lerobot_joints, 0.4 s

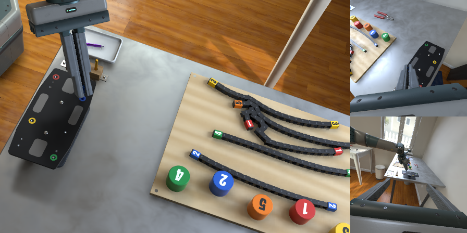R joints 26 22 -16 135 -133 72 -5, 597 -64 242, 65 70 -30, 75 -65 12, 128. L joints 73 29 -74 62 -130 63 44, 902 297 79, 57 8 -82, 13 -99 -1, 5. Torso joints 690. Camera 1411 152 839, -45 32 -83, 31 93 19
{"right_j1.pos": 25.8, "right_j2.pos": 22.0, "right_j3.pos": -16.1, "right_j4.pos": 135.1, "right_j5.pos": -133.5, "right_j6.pos": 72.5, "right_j7.pos": -4.6, "right_grip.pos": 100, "left_j1.pos": 73.4, "left_j2.pos": 29.3, "left_j3.pos": -73.7, "left_j4.pos": 62.1, "left_j5.pos": -130.1, "left_j6.pos": 63.5, "left_j7.pos": 43.6, "left_grip.pos": 4, "t1.pos": 690.4}

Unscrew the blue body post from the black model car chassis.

{"right_j1.pos": 25.7, "right_j2.pos": 22.0, "right_j3.pos": -16.0, "right_j4.pos": 135.2, "right_j5.pos": -133.5, "right_j6.pos": 72.5, "right_j7.pos": -4.5, "right_grip.pos": 100, "left_j1.pos": 74.7, "left_j2.pos": 22.6, "left_j3.pos": -74.5, "left_j4.pos": 56.7, "left_j5.pos": -139.0, "left_j6.pos": 74.0, "left_j7.pos": 66.1, "left_grip.pos": 0, "t1.pos": 690.6}
